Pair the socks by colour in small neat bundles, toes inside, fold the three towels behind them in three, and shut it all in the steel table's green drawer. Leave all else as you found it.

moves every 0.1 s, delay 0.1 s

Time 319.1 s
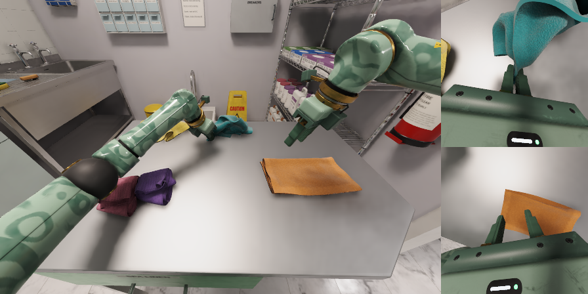C540 R551564330480597517586509550041e616521274 L490591376532586539576501435007e431563298 E500540

L497455483505499497500
L498451481505500496500
L499450481505501495500
L501451480506501493500
L502451480507501492500
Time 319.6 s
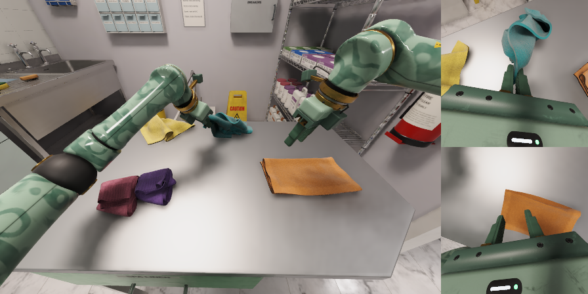C540 R551564330480597517586509550041e616521274 L489569367537580547576502436007e421558298 E500540

L502451479507501492500
L502450479507501492500
L502451478507501491500
L502451478507501491500
L501452478507501492500
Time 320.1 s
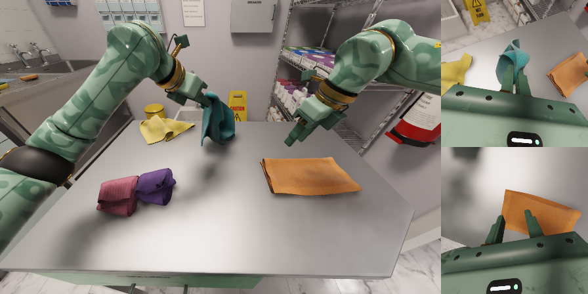C540 R551564330480597517586509550041e616521274 L490544356549567556576499435007e414552297 E500540

L502451478507501492500
L502451477506501492500
L501451477506501492500
L501452477506501492500e499482500
L502452477506501492500e501481500
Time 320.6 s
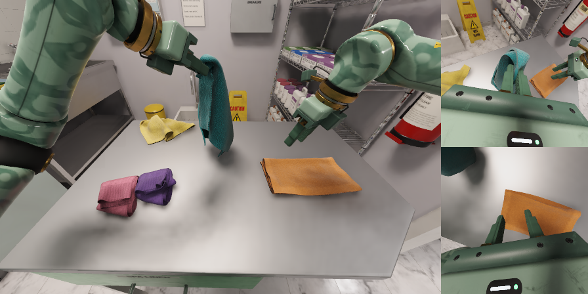C540 R551564330480597517586509550041e616521274 L490518345558552562575496434007e410542296 E500540

L502452476506501492500e501478499
L502451476506501493500e500477498
L502455477505502493500
L502460480504501494500
L501469485504501495500
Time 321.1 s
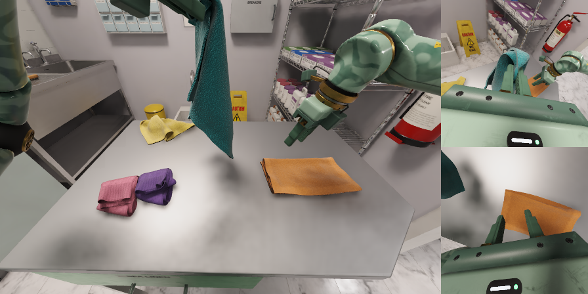C540 R551564330481597517586509550041e616521274 L491494333565538566573493432007e410530295 E500540

L500476488503501496500
L500486493502501497500
hold
hold
hold
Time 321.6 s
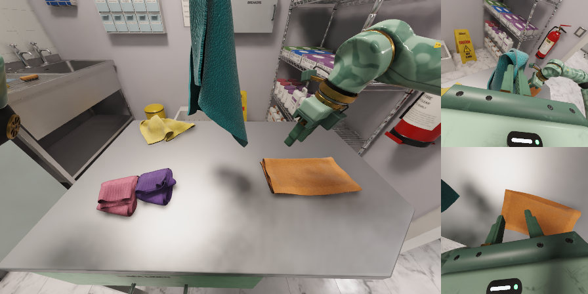C540 R551564330481597517586509550041e616521274 L491484328568531567572492431007e411525295 E500540

hold
hold
hold
hold
hold
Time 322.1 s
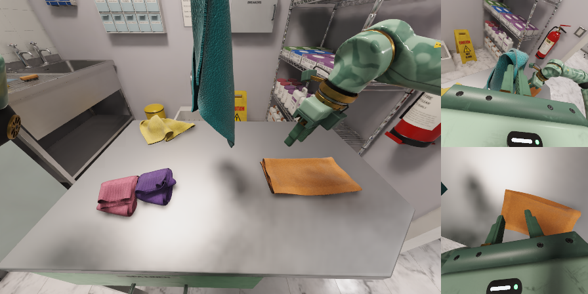C540 R551564330481597517586509550041e616521274 L491484328568531567572492431007e411525295 E500540

hold
hold
hold
hold
hold
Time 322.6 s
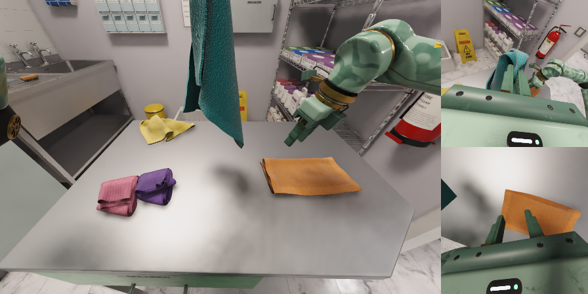C540 R551564330481597517586509550041e616521274 L491484328568531567572492431007e411525295 E500540

hold
hold
hold
hold
hold
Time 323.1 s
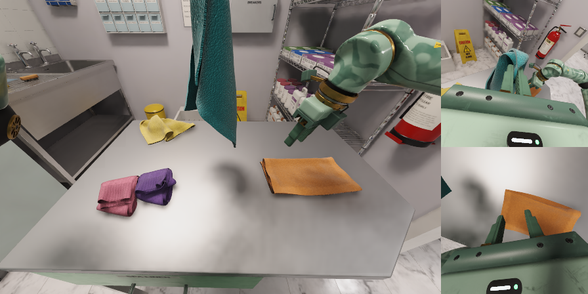C540 R551564330481597517586509550041e616521274 L491484328568531567572492431007e411525295 E500540

hold
hold
hold
hold
R496495498504498503500
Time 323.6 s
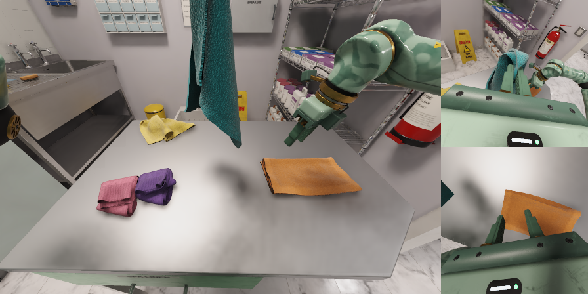C540 R551564330481597517586509550041e616521274 L491484328568531567572492431007e411525295 E500540

R492491496507496506504
R489486494511495509500
R487484494513494511500
R485482493514493513500
R485482493514492513505
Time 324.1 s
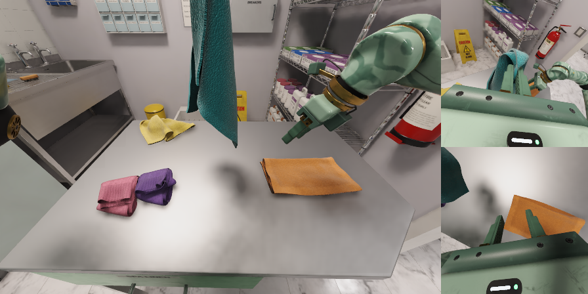C540 R546559328468590528581511557045e620524270 L491484328568531567572492431007e411525295 E500540

R485482492515492513500
R486482492514493512500
R486481492514493512500
R486481492514492513505
R485481491514492513500
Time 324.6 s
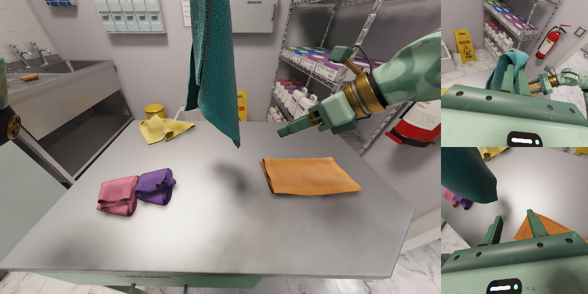C540 R539549325445571544570511570050e627530262 L491484328568531567572492431007e411525295 E500540

R486481491514493513500
R486481491514493512500
R486481491515493512504
R487482491514493512500
R489483492512493511500
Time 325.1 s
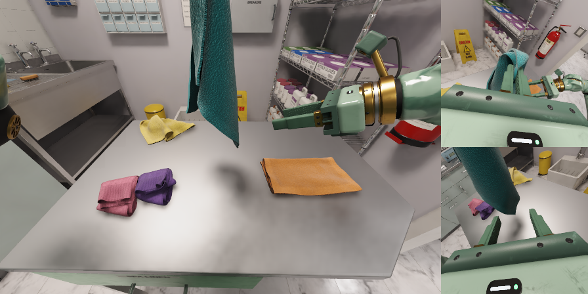C540 R531540320426545550558505581059e631535256 L491484328568531567572492431007e411525295 E500540

R491486493509495508500
R493490495507496506500
R496495497504498504500
hold
R500499499
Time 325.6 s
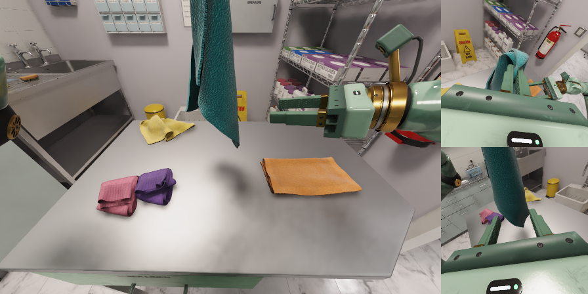C540 R527534318417526549551500586059e632538253 L491484328568531567572492431007e411525295 E500540

hold
hold
hold
hold
hold
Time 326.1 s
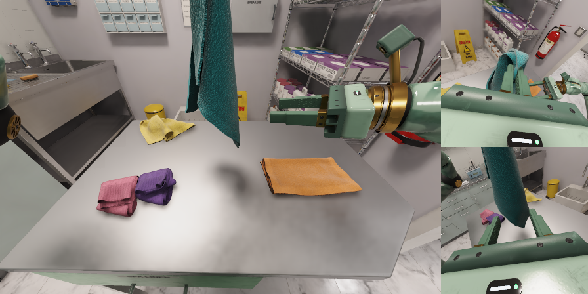C540 R527534318417526549551500586059e632538253 L491484328568531567572492431007e411525295 E500540

hold
hold
hold
hold
hold
hold
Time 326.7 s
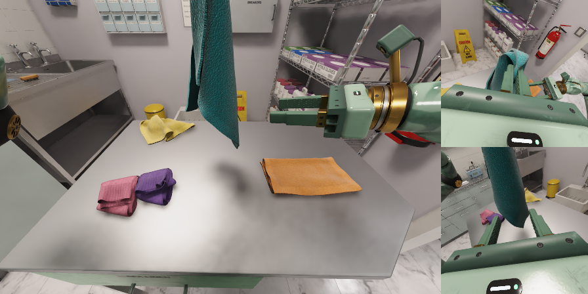C540 R527534318417526549551500586059e632538253 L491484328568531567572492431007e411525295 E500540

hold
hold
hold
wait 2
L500499499500500499500
L499500498497498497500
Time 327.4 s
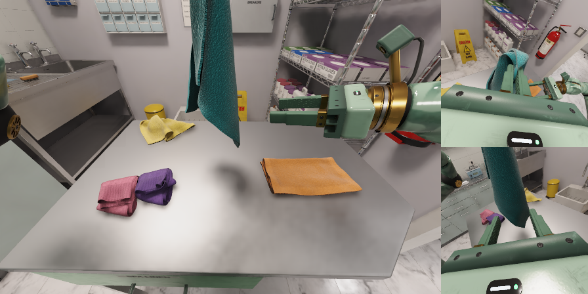C540 R527534318417526549551500586059e632538253 L491484328568531567572492431007e411525295 E500540

L498502498493497494500
L497503497489495491500
L497504497487494488500
L497503496486493487500
L497504497486493487500
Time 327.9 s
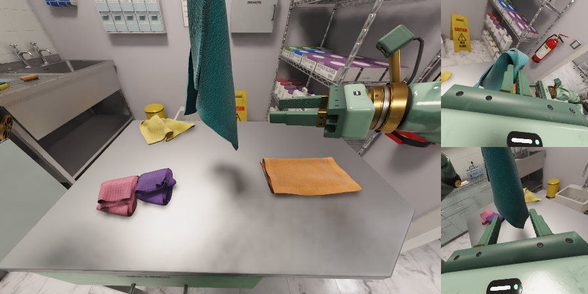C540 R527534318417526549551500586059e632538253 L490486327567532567574470440007e409525294 E500540

L497504497486493488500
L497504498485494488500
L497503498485494487500
L497503498486493487500
L498503497486493488500
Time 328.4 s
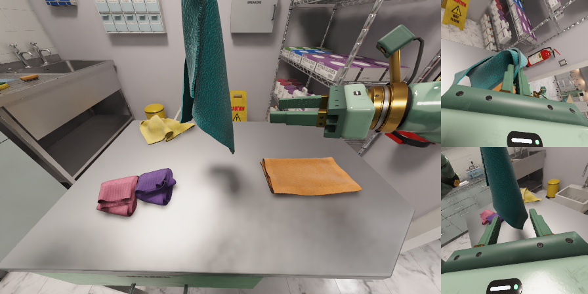C540 R527534318417526549551500586059e632538253 L489488326567534566570440460007e405524292 E500540

L498502497486493488500e498500499
L498502498486493487500
L499502499486493487500
L499502499485493488500
L499501498485493488500
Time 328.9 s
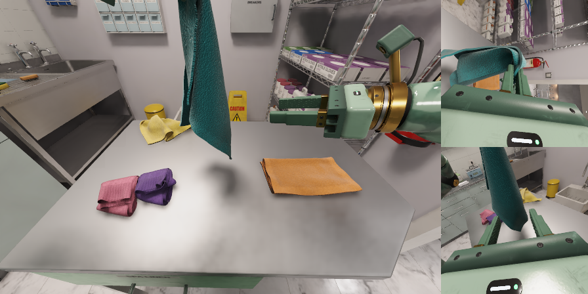C540 R527534318417526549551500586059e632538253 L488490326567536565557419487007e403524291 E500540

L499500498486493487500
L500500499486493487500
L500500500486493488500
L500500500486492488500
L500500499486492488500
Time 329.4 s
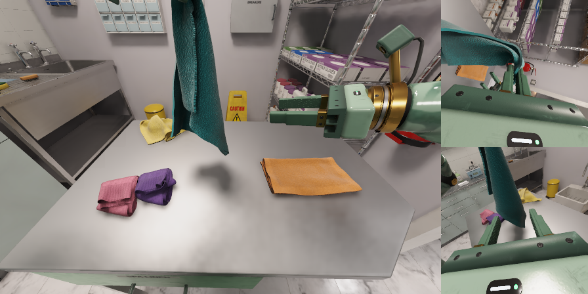C540 R527534318417526549551500586059e632538253 L488490325567538564537409516007e402522290 E500540

L500500499486492488500
L500499500486492488500
L500500500486492488500
L500500500486492488500
L500500501486492488500
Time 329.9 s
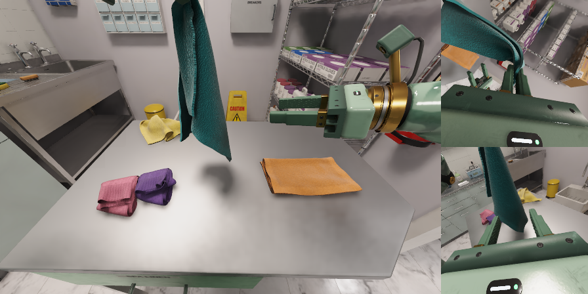C540 R527534318417526549551500586059e632538253 L488491326566540563513411543007e401520288 E500540

L500499501486492488500
L501500501486492488500
L501500500486492488500
L501500501486492488500
L501499501486492488500
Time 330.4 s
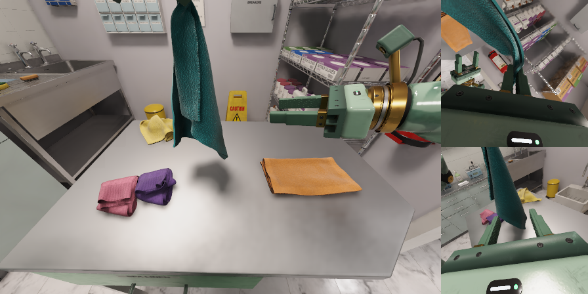C540 R527534318417526549551500586059e632538253 L488491327566542562487425564007e400518287 E500540

L501499501486493488500
L501499501487493489500
L500500501489493490500
L501500501491495492500
L501499500493496494500
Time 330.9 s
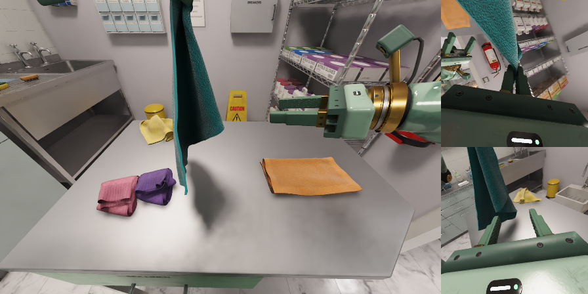C540 R527534318417526549551500586059e632538253 L488491328566543561465445576007e400517286 E500540

hold
L500499499
hold
hold
hold
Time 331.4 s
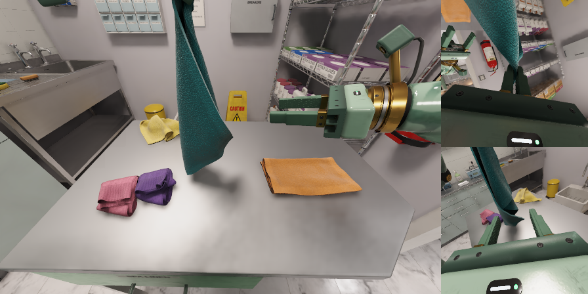C540 R527534318417526549551500586059e632538253 L489491328567543561461450578007e400516286 E500540

hold
hold
hold
hold
hold
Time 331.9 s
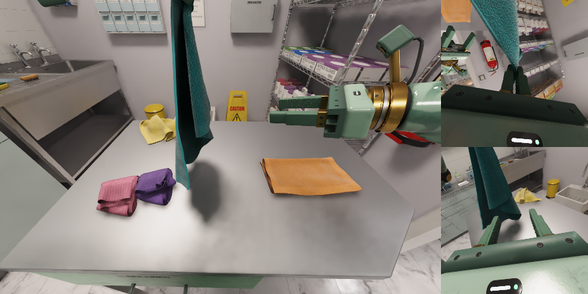C540 R527534318417526549551500586059e632538253 L489491328567543561462450578007e400516286 E500540

hold
hold
hold
hold
hold
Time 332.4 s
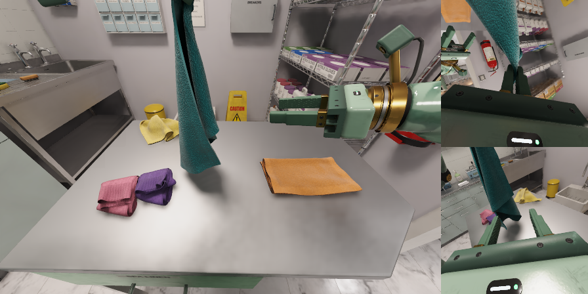C540 R527534318417526549551500586059e632538253 L489491328567543561462450578007e400516286 E500540

hold
hold
hold
hold
hold
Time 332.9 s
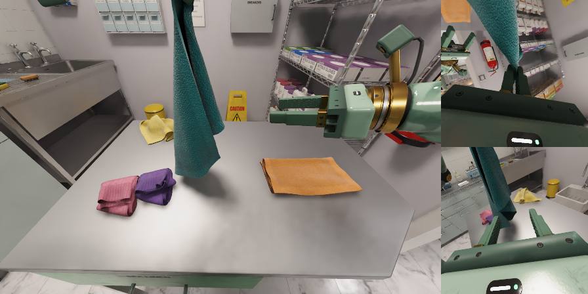C540 R527534318417526549551500586059e632538253 L489491328567543561462450578007e400516286 E500540

hold
hold
hold
hold
hold
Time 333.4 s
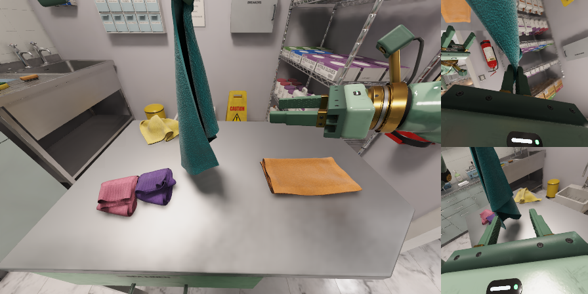C540 R527534318417526549551500586059e632538253 L489491328567543561462450578007e400516286 E500540

hold
hold
hold
hold
hold
